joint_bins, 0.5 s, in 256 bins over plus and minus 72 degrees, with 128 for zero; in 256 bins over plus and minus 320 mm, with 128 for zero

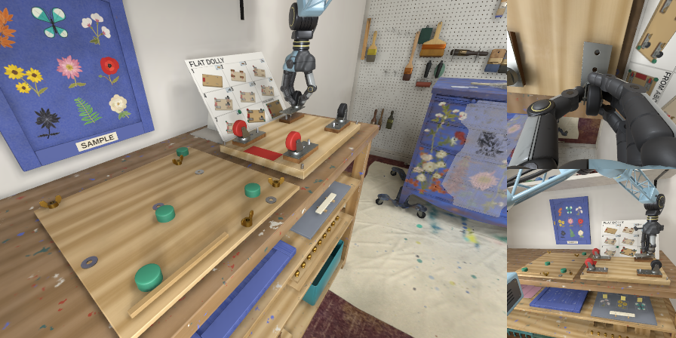R joints 45 60 -6 58 9 63 -45, 655 -625 100, 2 1 -100, 99 -13 2, 23, tips 0 -22 175, 30 2 175, 0 25 178, -30 13 177. Torso joints 498. Base. Camera 357 304 321, 42 -77 -48, -89 -46 -4

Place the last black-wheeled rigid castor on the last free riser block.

129 130 128 125 128 130 128 14 128 128 128 128 128 128 128 128 128 128 128 128 128 128 128 128
